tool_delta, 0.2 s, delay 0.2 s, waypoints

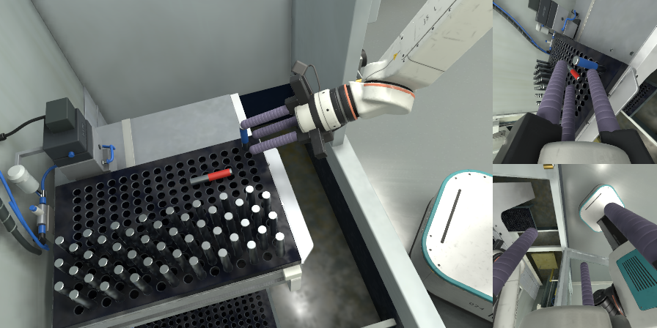R 399 369 715, 0 100 0, 51 0 86, 116. L -36 575 444, -92 38 -4, 26 69 67, 39. Camera 660, -7 83 55, 100 9 0

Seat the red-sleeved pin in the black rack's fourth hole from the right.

R500500500500500500500 L499488509471482535502
